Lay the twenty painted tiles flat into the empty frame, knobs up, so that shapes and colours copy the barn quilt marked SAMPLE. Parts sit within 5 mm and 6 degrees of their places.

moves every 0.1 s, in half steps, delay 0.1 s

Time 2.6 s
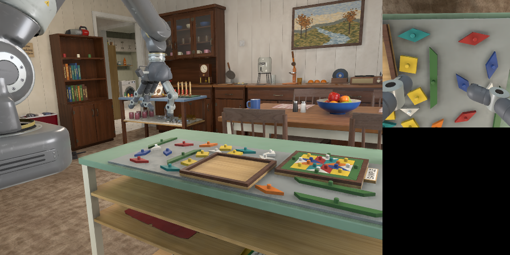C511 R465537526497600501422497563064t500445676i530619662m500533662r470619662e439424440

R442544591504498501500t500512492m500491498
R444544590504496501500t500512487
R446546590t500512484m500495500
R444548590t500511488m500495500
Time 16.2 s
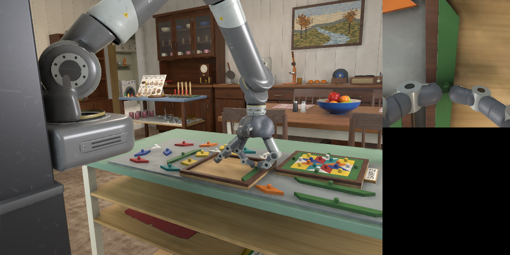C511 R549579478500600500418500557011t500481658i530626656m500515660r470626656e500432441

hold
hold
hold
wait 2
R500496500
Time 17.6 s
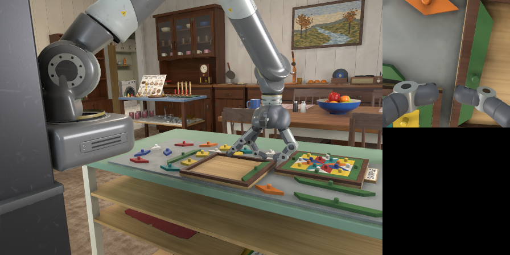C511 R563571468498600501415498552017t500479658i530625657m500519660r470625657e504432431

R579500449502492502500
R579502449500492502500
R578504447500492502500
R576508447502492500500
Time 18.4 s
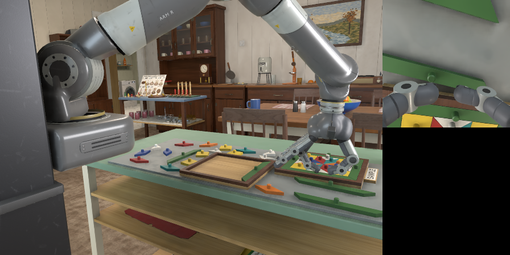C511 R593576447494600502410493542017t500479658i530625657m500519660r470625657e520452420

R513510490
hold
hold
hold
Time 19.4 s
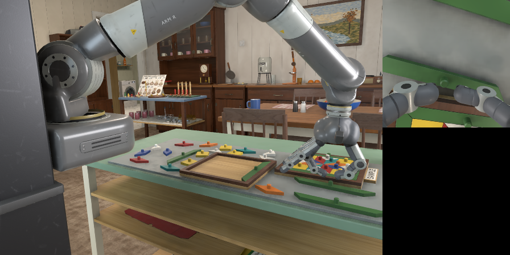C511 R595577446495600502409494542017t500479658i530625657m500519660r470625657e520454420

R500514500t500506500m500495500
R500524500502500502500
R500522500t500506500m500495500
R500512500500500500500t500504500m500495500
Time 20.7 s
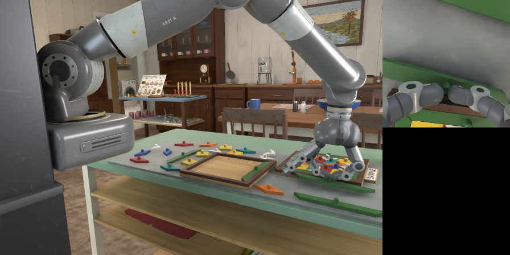C511 R595575447494600503409494542005t500484658i530617664m500512660r470617664e519452419

R500462500t500505498i500494504m500493497r500494504
R500478500t500505497i500492505r500492505
Ri500492505r500492505
Ri500492505m500492496r500492505
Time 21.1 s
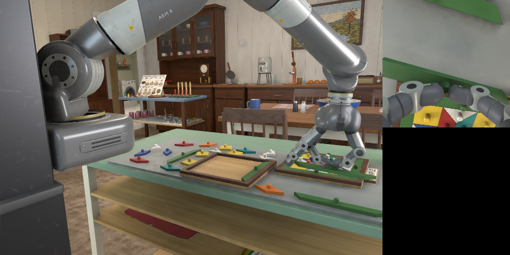C511 R595568446494600503409494542004t500485658i530608670m500512660r470608670e518449419

Ri500494503r500494503
Ri500503498r500503498
hold
hold
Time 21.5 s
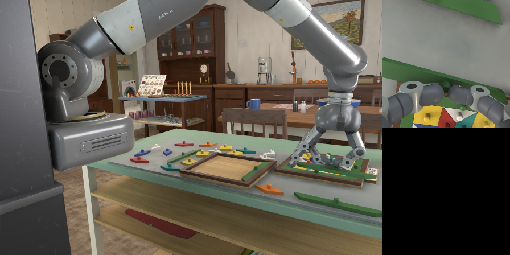C511 R595568446494600503409494542004t500485658i530604672m500512660r470604672e518449419

Ri500505497r500505497
Ri500505497r500505497
Ri500505496r500505496
Ri500505496r500505496
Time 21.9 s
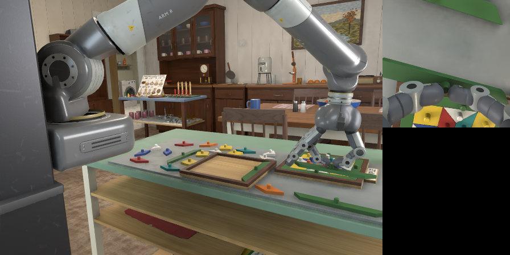C511 R595569446494600503409494542004t500485658i530611668m500512660r470611668e518449419

Ri500505496r500505496
hold
hold
R488500514i500509493r500509493
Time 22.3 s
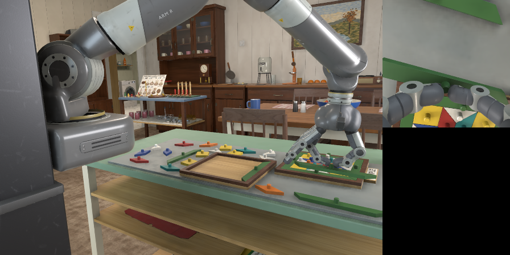C511 R595569446494600503409494542004t500485658i530615664m500512660r470615664e518449419

R475500530500498500500i500509493r500509493
R459498549i500508493r500508493
R447498563502498500500i500505495r500505495
R439500573502496502500i500503497r500503497
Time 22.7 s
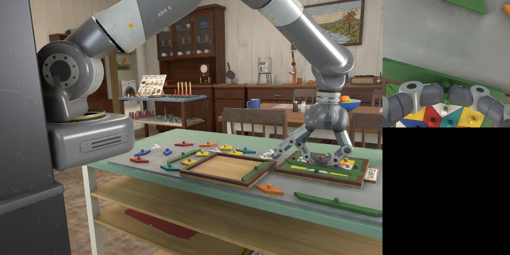C511 R587569457494600504409493541004t500485658i530624657m500512660r470624657e515445423

R435500575i500502499r500502499
R436500577500496502500
R434498580
R434498580502496502500e474480541
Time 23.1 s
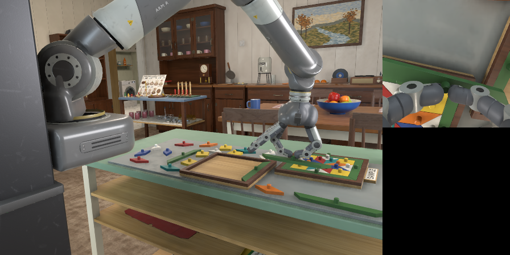C511 R573569474493600504408492538004t500485658i530626655m500512660r470626655e510440430

R434498580
R434500578502496502500
R434500580502496502500
R434500580
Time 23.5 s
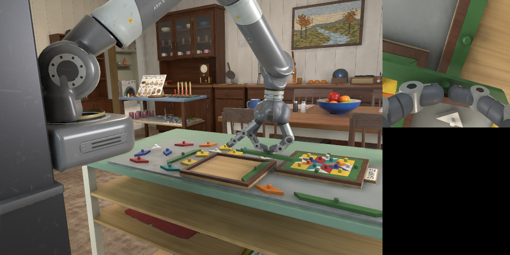C511 R558569492493600505407491536004t500485658i530626656m500512660r470626656e505437439

R436500577502496502500
R443500570
R451502559
R463508545500498502500
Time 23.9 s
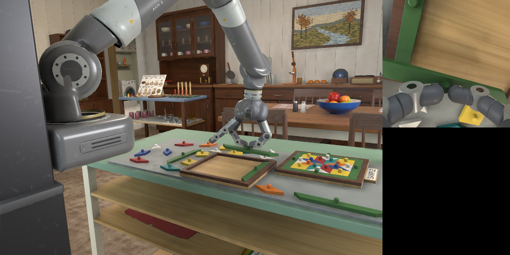C511 R545569508492600506406491534004t500485658i530626656m500512660r470626656e501436447

R476512528
R490518512502498500500
R496522503
R500516500
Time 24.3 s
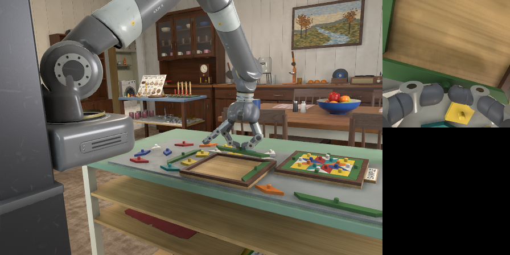C511 R542573511492599506406490533004t500485658i530626656m500512660r470626656e501438450

hold
hold
hold
R498504500
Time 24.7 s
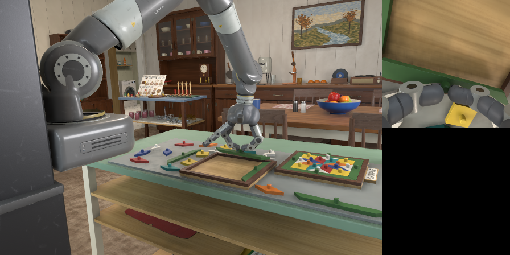C511 R542573511492599506406490533004t500485658i530626656m500512660r470626656e502438450

R498508500500502500500
R498510500
R500508500
R506506497
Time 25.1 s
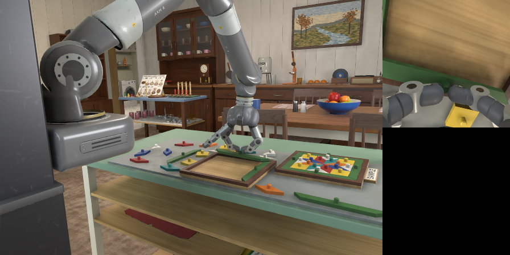C511 R542575512492599506406490534004t500485658i530626656m500512660r470626656e502439451

R508504497500498498500
R506506499497500496500
R500508502495500495500
R498510502497500494500
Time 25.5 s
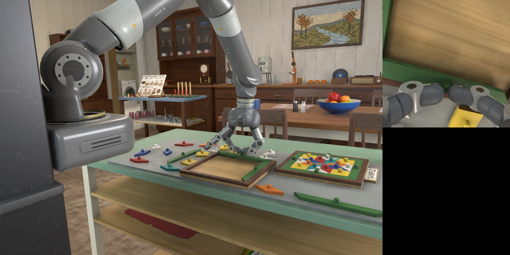C511 R543577511494600505406493533004t500485658i530626656m500512660r470626656e502440452

R500510502497502496500
R500508502
R500506502
hold
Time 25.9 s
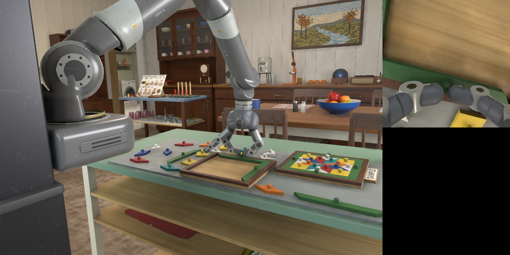C511 R543579512496600503406495534004t500485658i530626656m500512660r470626656e502441454

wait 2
Rt500504498m500494497
Rt500501499m500498499
Rt500499500m500501500
Rt500498500m500502500
Rt500496500m500504500
Rt500495500m500505500
Rt500495500m500506500
Ri500499501m500504500r500499501
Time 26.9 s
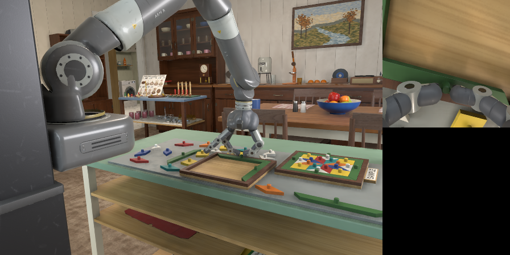C511 R543579512496600503406495534012t500481658i530626656m500516660r470626656e502441454

hold
hold
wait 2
R500496500
R500482500
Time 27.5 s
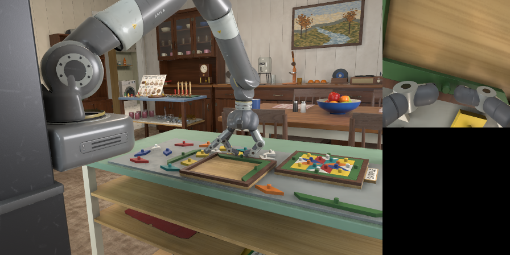C511 R543579512496600503406495534018t500478658i530625657m500519660r470625657e502441454

R498468500
R485464507
R466468514500498500500
R443482523500494500500
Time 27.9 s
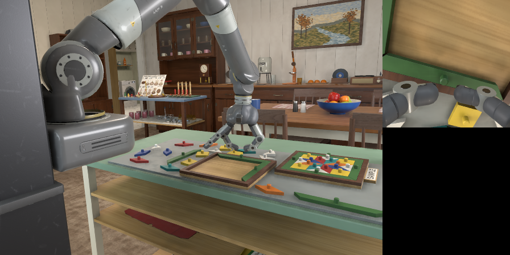C511 R541572513496600504406495534018t500478658i530625657m500519660r470625657e498436453

R426494530498494500500
R413500537498494500500
R407500539500492502500
R405500540500492502500
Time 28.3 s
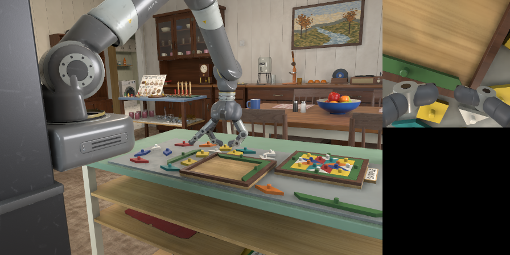C511 R524571520496600503405495529018t500478658i530625657m500519660r470625657e490432458

R407500539498492500500
R407504539498492500500
R407508537498492502500
R416516534500492502500
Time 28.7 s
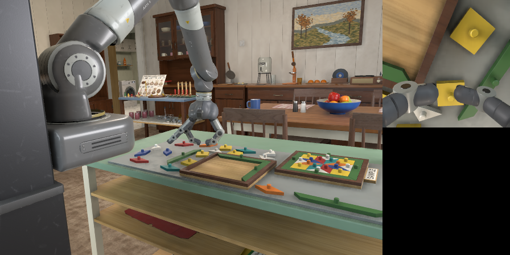C511 R503571529495600502403495524018t500478658i530625657m500519660r470625657e483431465

R428524530500492502500
R447526523
R468520515500498500500
R485512507
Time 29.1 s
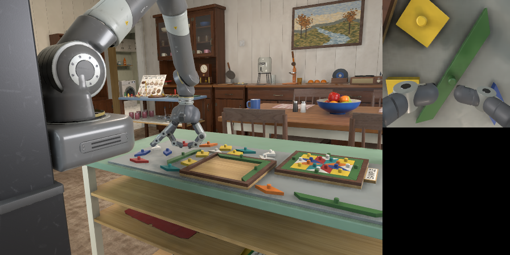C511 R489576535494600501402494519018t500478658i530625657m500519660r470625657e479433471

hold
hold
hold
R500512498t500506500m500495500
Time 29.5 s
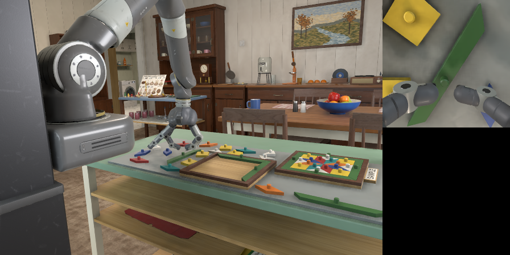C511 R488577535494600501402494519018t500478658i530625657m500519660r470625657e479433471

R499522496500500502500
R500520498t500506500m500495500
R500510500t500504500m500495500
Rt500503500m500495500
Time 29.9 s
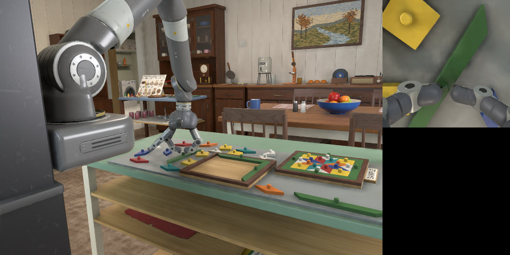C511 R488581535493600501402493519007t500484658i530625657m500515660r470625657e480436472

Rt500498500m500495500
Rt500500499i500499501m500498498r500499501
R502500500t500502498i500497503m500496497r500497503
R502492500i500494505r500494505
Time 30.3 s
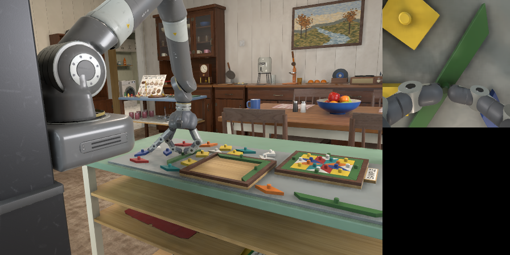C511 R488581535494600501402493519005t500484658i530624658m500512660r470624658e480436472

R500480500t500504498i500493506m500495498r500493506
R500462500i500493506r500493506
R500452500t500505498i500492506m500494497r500492506e483472481
R500452498t500505497i500493506m500493496r500493506
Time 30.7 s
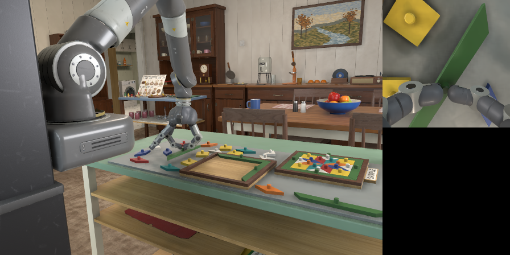C511 R488574535494600502402493519005t500484658i530616665m500512660r470616665e478431469

R500462500i500494504r500494504
R502478500t500505497i500494504m500492496r500494504
Ri500496502r500496502
hold
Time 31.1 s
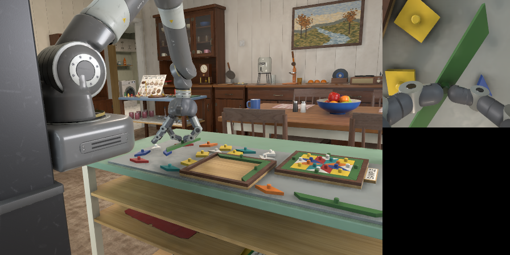C511 R488568535494600502402493519005t500484658i530604673m500512660r470604673e477428467

hold
Ri500502499r500502499
hold
hold
hold
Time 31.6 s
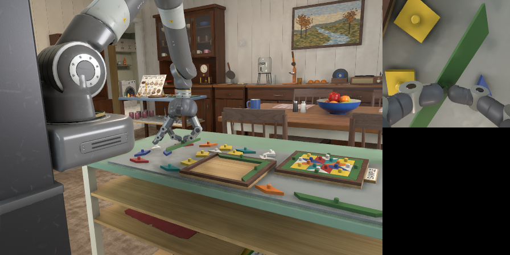C511 R488568535494600501402493519005t500484658i530604673m500512660r470604673e477428467

Ri500502499r500502499
Ri500502499r500502499
hold
Ri500502499r500502499
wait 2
R506500485500510500500i500505497r500505497
R515500467500522500500
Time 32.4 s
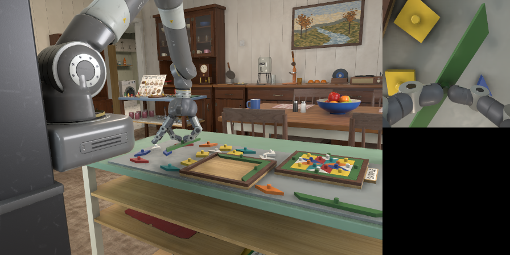C511 R488568535494600501402493520005t500484658i530606672m500512660r470606672e476428466

R524500446500538502500
R529500430498550502500i500506496r500506496
R535500419498556502500i500506495r500506495
R539498415498560502500i500505496r500505496
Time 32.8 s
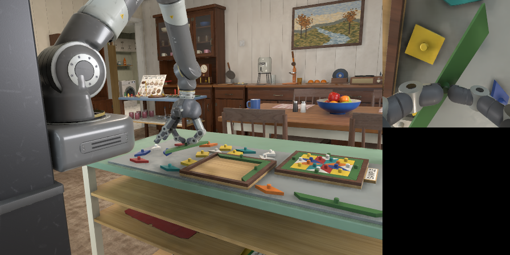C511 R494569522493600503413493550005t500484658i530613667m500512660r470613667e476423459

R540500410498562502500
R538500411498562502500
R538500411498562502500
R538500411498560502500
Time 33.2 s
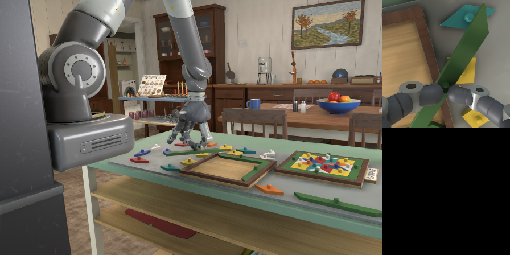C511 R502569502494600506447492584005t500484658i530613667m500512660r470613667e476418449

R538500411500560502500
R538500413500560500500
R534502422498556500500
R528504435500548502500
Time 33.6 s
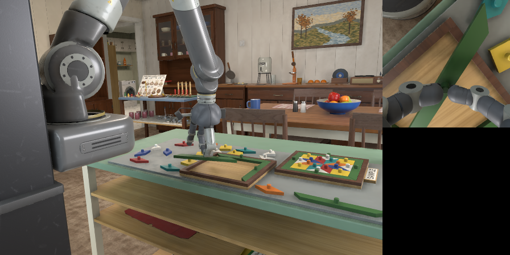C511 R510569482496600509491491599005t500484658i530613667m500512660r470613667e476415441

R522508450500534502500
R515512467500522500500
R506518487
R499524496498502500500
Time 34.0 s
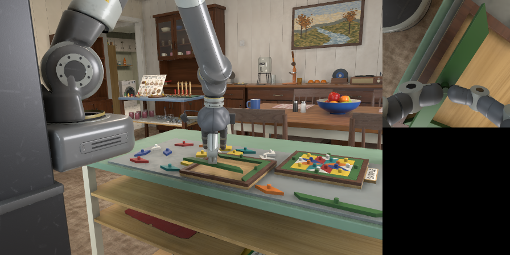C511 R515571473498599510515490598005t500484658i530613667m500512660r470613667e479415439

R500516500
R500504500
hold
hold
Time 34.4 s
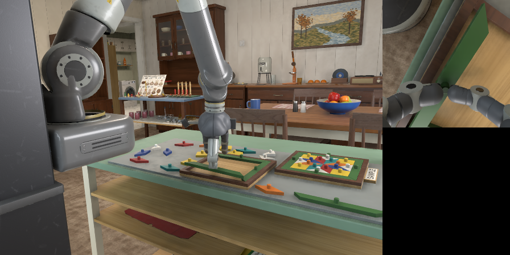C511 R515574473497600509515491598005t500484658i530613667m500512660r470613667e480416440

R502502500502502500500
R502504500
R500508500
R500510500
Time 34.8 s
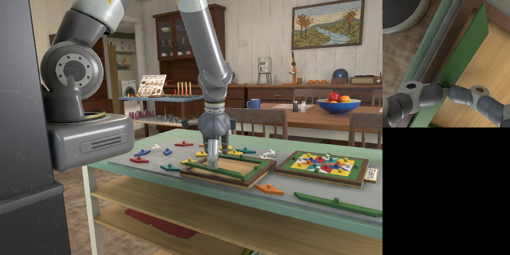C511 R515574472498599510516490598005t500484658i530613667m500512660r470613667e481417440

R504508497
R507504493500502500500
R503504495497502496500
R500506500497502494500
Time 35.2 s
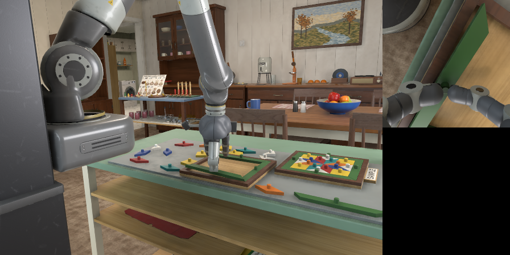C511 R516576471498599510517491598005t500484658i530613667m500512660r470613667e482418441

R496508503497500494500
R498510498497498496500
R498510498498498498500
R500506498
